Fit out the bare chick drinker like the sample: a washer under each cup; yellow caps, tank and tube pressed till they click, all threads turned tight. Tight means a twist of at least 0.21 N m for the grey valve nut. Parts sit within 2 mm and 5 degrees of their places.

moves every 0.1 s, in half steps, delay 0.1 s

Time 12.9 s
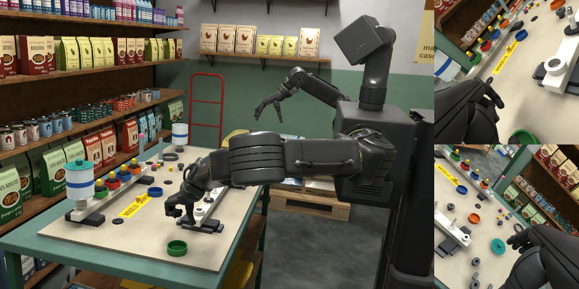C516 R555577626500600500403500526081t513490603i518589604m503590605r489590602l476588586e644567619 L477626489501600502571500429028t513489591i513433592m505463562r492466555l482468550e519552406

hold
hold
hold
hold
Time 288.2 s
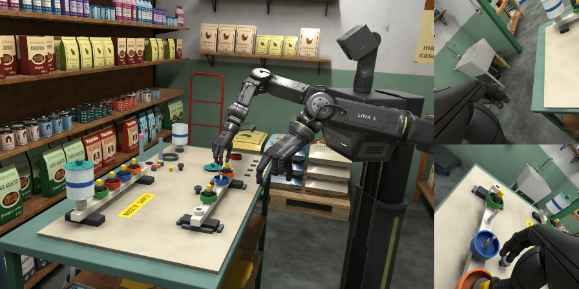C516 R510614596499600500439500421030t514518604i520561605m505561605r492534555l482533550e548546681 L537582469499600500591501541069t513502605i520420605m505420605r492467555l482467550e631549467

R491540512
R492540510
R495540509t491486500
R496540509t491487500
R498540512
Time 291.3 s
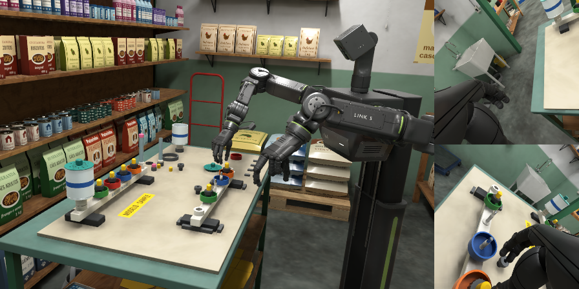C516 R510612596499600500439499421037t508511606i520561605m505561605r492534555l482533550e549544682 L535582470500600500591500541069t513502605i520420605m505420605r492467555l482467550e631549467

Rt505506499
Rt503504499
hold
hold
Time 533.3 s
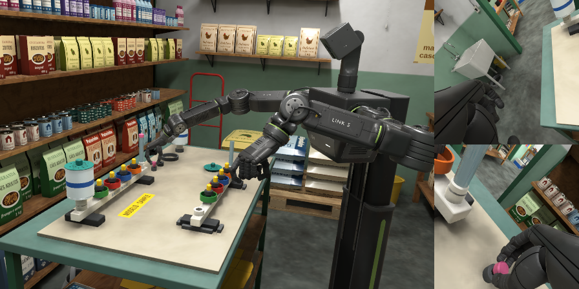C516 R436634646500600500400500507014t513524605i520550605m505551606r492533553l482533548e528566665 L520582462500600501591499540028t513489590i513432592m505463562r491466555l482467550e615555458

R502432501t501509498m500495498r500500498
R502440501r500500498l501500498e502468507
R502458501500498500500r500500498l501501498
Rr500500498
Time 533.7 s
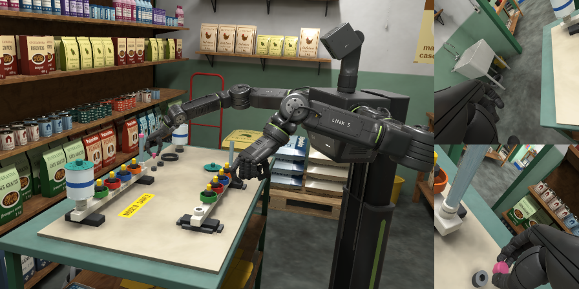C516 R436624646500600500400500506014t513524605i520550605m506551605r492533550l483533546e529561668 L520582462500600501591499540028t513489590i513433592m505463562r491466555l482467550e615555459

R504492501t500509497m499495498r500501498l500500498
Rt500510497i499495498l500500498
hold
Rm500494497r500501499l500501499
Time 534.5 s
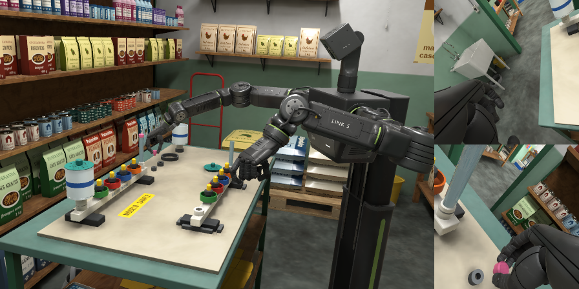C516 R437623650500600501400500505013t513524604i519549605m505550605r492535548l482534543e531560674 L521583466501600501592499540028t513489590i513432592m505463562r491466555l482467550e617555464

Rt500511497 B488479499
Rm500494498
hold
hold
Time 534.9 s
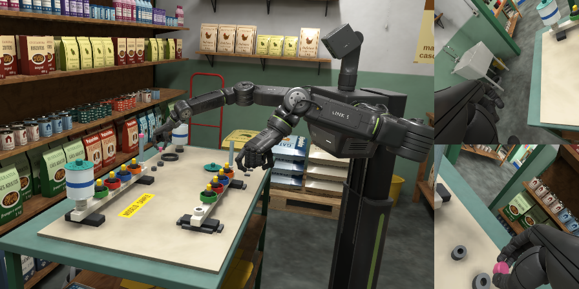C516 R440623659500600500400500506013t513524604i519549605m505550605r492536547l482535543e533560679 L524582475500600500592500540028t513489590i513433592m505463562r491466555l482467550e618555470

Rt501512497
hold
hold
hold
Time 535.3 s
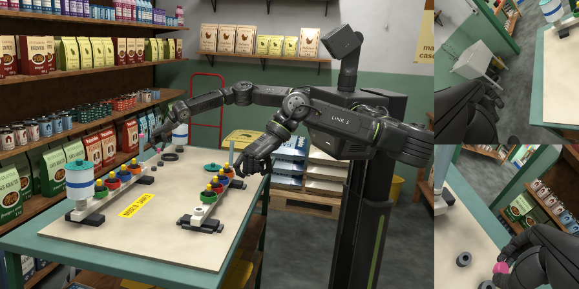C516 R440623657500600500400500506013t513524604i519549605m505551605r492536547l482535543e533560679 L524582474500600501592500540028t513489590i513432592m505463562r491466555l482467550e618555469

hold
hold
hold
hold
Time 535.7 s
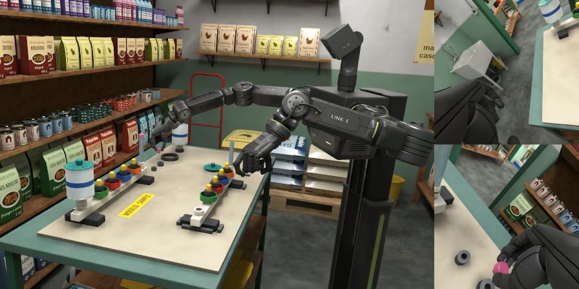C516 R439623657500600500400500506013t513524604i519550605m505551605r492536547l482535543e533560679 L523583473500600501592499540028t513489590i513433592m505463562r491466555l482467550e618555469

hold
hold
R510484497500494500500
R519470490500486500500
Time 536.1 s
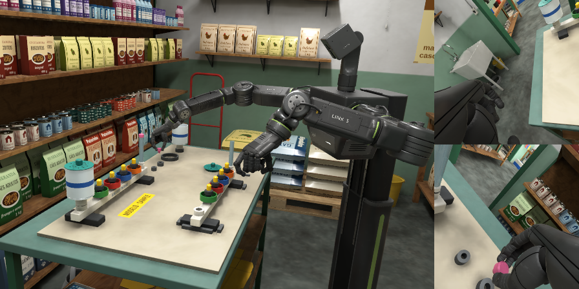C516 R440623657500600500400500505013t513524604i519550605m505551605r492536547l482535543e533560679 L524582474500600501592499540028t513489590i513432592m505463562r491466555l482467550e618555469

R542458480500476500500i500495499m499493497
R565456470500466500500
R589456459500460500500
R602456452500454500500
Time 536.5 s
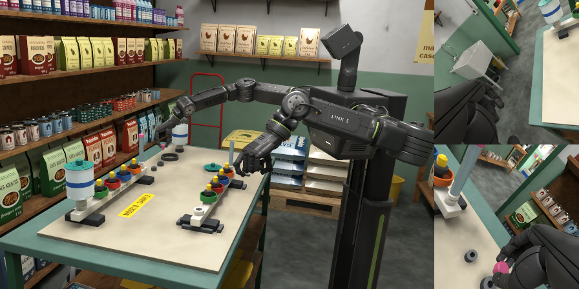C516 R448616653500600501401500489013t513525604i520549606m505550605r492536547l482535543e537555688 L524582474500600501592499540028t513489590i513432592m505463562r491466555l482467550e618555469

R608456447498452499500e545474562
R609456446499450497500
R611458446499450497500
R612458444499450497500
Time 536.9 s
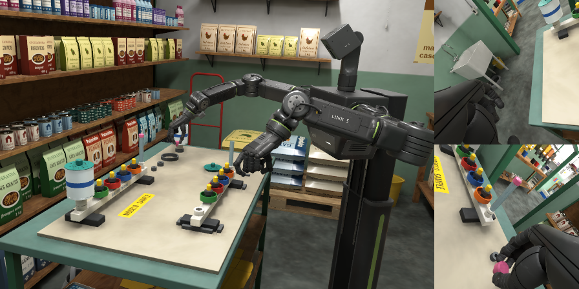C516 R465609644499600500407499464013t513525604i520549606m505550605r492536547l482535543e545552698 L524582474500600501592499540028t513489590i513433592m505463562r491466555l482467550e618555469

R611458446499450497500
R611458446501450498500
R611458446501450498500
R612458444501450498500
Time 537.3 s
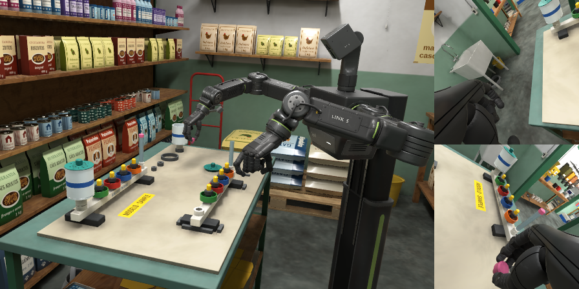C516 R482603635499600501420500440013t513525604i520549606m505550605r492536547l482535543e551551704 L524582474500600501592499540028t513489590i513433592m505463562r491466555l482467550e618555469

R612456444498450499500e521488517
R612458444499450497500
R611456446499450497500
R609458446499450497500
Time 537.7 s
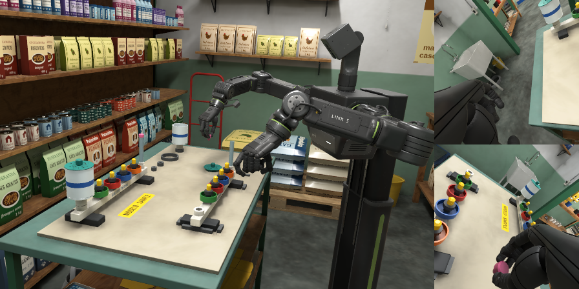C516 R499596626499600500439500421013t513525604i520549606m505550605r492536547l482535543e555549707 L524582474500600501592499540028t513489590i513433592m505463562r491466555l482467550e618555469

R604462448499452497500
R598470452501454498500
R579486462501462498500
R558502473500470500500
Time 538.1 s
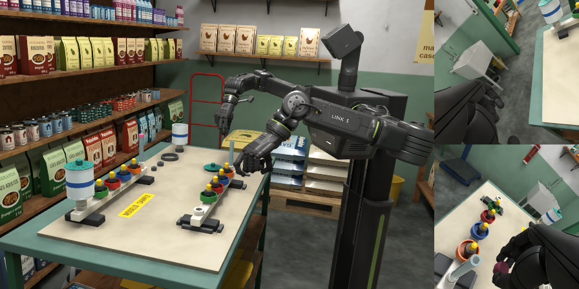C516 R516591618499600501463500407013t513525604i520549606m505550605r492536547l482535543e555548707 L524582474500600501592499540028t513489590i513432592m505463562r491466555l482467550e618555469

R534510485498482499500
hold
hold
hold
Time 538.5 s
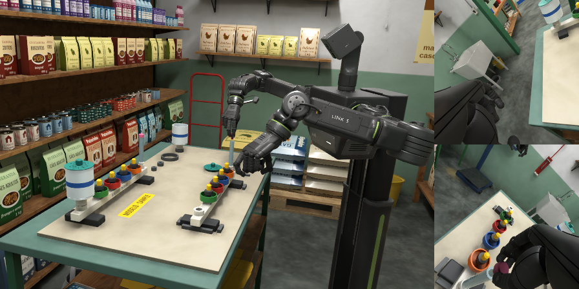C516 R518592616500600500468500405013t513525604i520549606m505550605r492536547l482535543e555548707 L524582474500600501592499540028t513489590i513433592m505463562r491466555l482467550e618555469

hold
hold
R504500500503500503500
R507502498506500507500
R507506498
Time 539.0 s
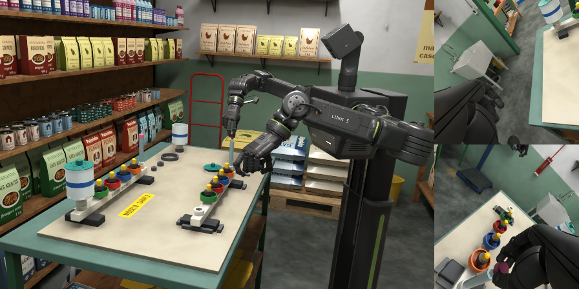C516 R519592616498600501468500405013t513525604i520549606m505550605r492536547l482535543e554548707 L524582474500600501592499540028t513489590i513432592m505463562r491466555l482467550e618555469

R506510500
R504512501501500503500e499496497
R504514501
R501514503
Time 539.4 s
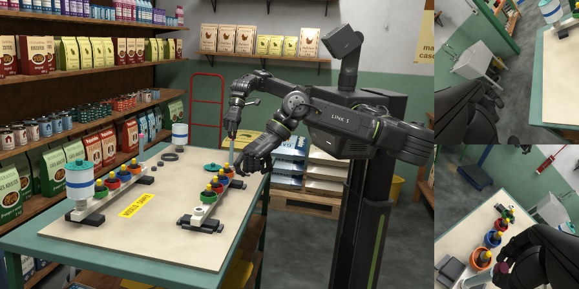C516 R519594616497600503468501405013t513525604i520549606m505550605r492536547l482535543e554548707 L524582474500600501592499540028t513489590i513433592m505463562r491466555l482467550e618555469

R501514503
R502498501
hold
hold
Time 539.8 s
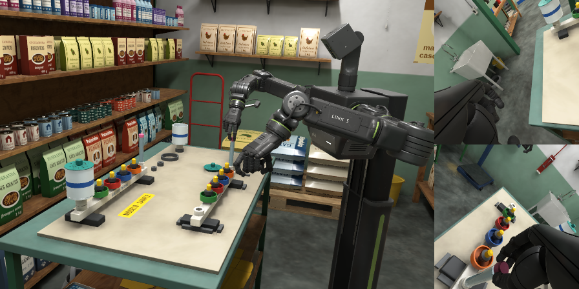C516 R519595616496600503468501405012t513525604i521549606m504550605r492536547l482535543e554548707 L523582474500600501592499540028t513489590i513432592m505463562r491466555l482467550e618555469

hold
hold
Rt499511497
hold
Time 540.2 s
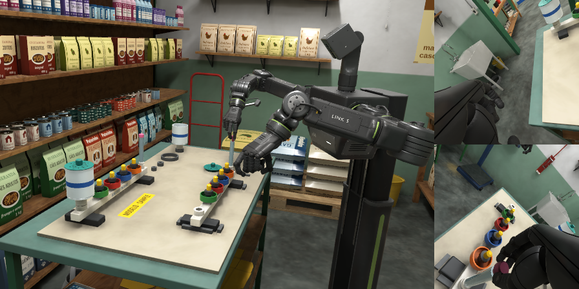C516 R519594616496600503468501405012t513525604i521549606m504550605r492536547l482535543e554548707 L524582474500600501592499540028t513489590i513433592m505463562r491466555l482467550e618555469

R501500503
R501504503
R501508503
R502512501
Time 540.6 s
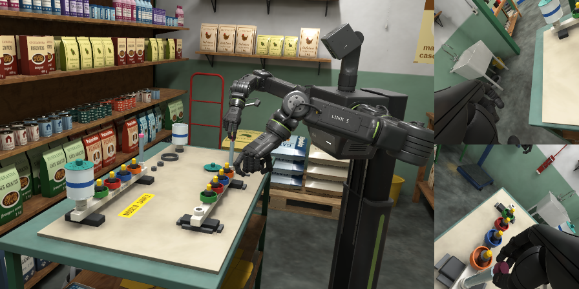C516 R519595616496600503468501405012t512525604i520549606m504550605r492536547l482535543e554548707 L524582474500600501592499540028t513489590i513433592m505463562r491466555l482467550e618555469

R502512501
hold
hold
hold
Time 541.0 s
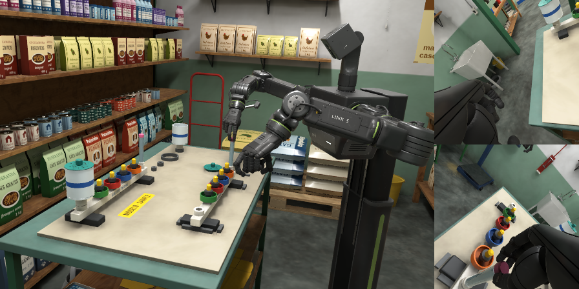C516 R519597616496600503468501405012t512525604i520549606m504550605r492536547l482535543e554548707 L524582474500600501592499540028t513489590i513432592m505463562r491466555l482467550e618555469

hold
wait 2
R501502503
Rt501511497i498495498m500493497
hold
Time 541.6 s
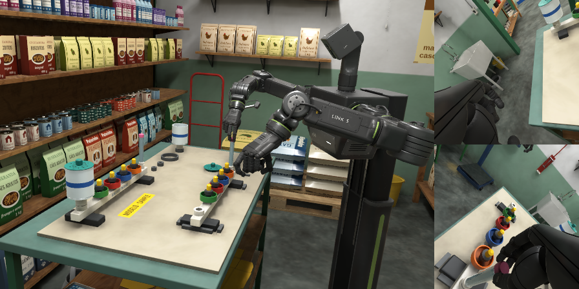C516 R519597616496600503468501405012t512525604i520549605m504550605r492536547l482535543e554549707 L524582474500600501592499540028t513489590i513432592m505463562r491466555l482467550e618555469

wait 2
Rt501508498i500497499m500496498
Rt500502500i500499500m500499500
Rt500499500i500501500m500501500
R502496501t500499500i500501500m500501500
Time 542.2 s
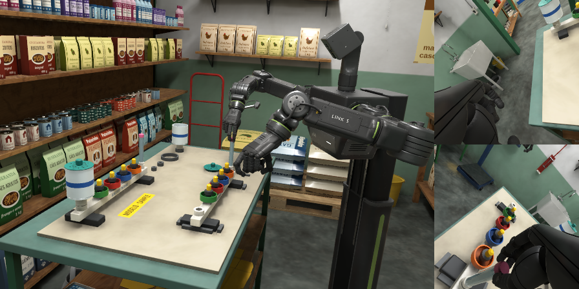C516 R519597616496600503468501405014t512524605i520550606m504550605r492536547l482535543e554549707 L524582474500600501592499540028t513489590i513432592m505463562r491466555l482467550e618555469

R502480501t500498500i500502500m500502500
R501462498t500498500i500503500m500503500
R496462483t500494500i500509500m500508500r500500501l500500501
R491476469t500495500m500508500r500497503l500498504
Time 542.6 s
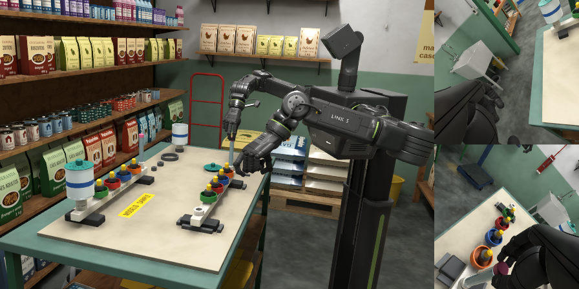C516 R519594616496600503468501405019t512521605i520553606m504553605r492536547l482535543e554547706 L524582474500600501592499540028t513489590i513432592m505463562r491466555l482467550e618555469

R489492468t500498500i500506500m501506500r500498505l500499503
R492504476m501502500r500499503l501498504
R496508488r500500502l501499503
R499512497r500500502
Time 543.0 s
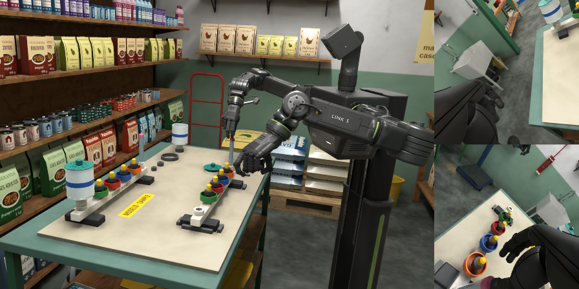C516 R517592611497600503469502405030t512518605i520560606m505561605r492534551l482533547e550546702 L523582473500600501592499540028t513489590i513432592m505463562r491466555l482467550e618555469

R501512503
R500516504r500500502l500500501
R500518504l500500501
R500524506r500500502l500500501
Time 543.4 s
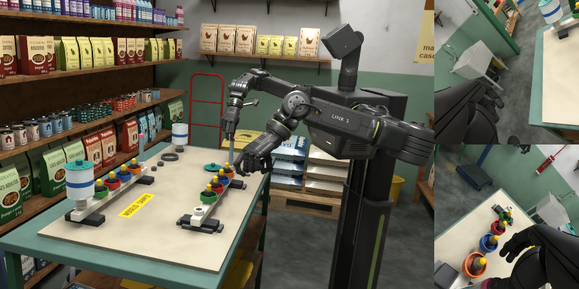C516 R517593611496600503468501405029t512519604i520560606m505560605r492533554l482533549e550546702 L524582474500600501592500540028t513489590i513433592m505463562r491466555l482467550e618555469

Rt501499500
R498522506
Rt501498501
Rt501497502
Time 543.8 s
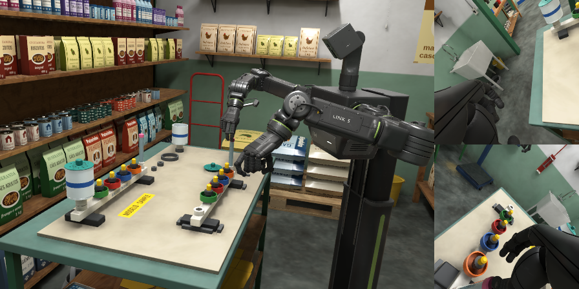C516 R517594611496600504468502405028t512520603i520560606m505560605r492533555l482533550e550547702 L524582473500600501592500540028t513489590i513433592m505463562r491466555l482467550e618555470

Rt501497502
hold
R499516504t501489502i500506500m500506500
R500506504t502482501i500512500m500512500
R500496506t502474500i500516500m500516500
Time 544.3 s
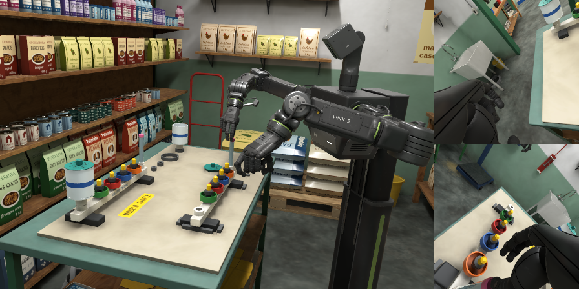C516 R517594611496600504468502405036t513518604i520566606m505566605r492533555l482533550e549546702 L524582473500600501592499540028t513489590i513433592m505463562r491466555l482467550e618555470

R502484507t502465497i500517500m500517500
R497472518497504501500t501468491i500514500m500517500
R488462536497514501500t499489496i500511498e523492519
R472472562498526499500t498503501m500506499e536498533
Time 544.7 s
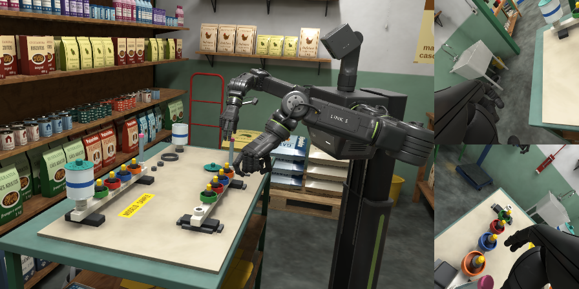C516 R516591613496600503466502406081t514481599i520586605m505587606r492533555l482533550e551546704 L523582474500600501592499540028t513489590i513432592m505463562r491466555l482467550e618555469

R454488592498536499500t499508504
R440504612498542499500t499506503m500501500
R433512622498544499500
R434516627498546499500
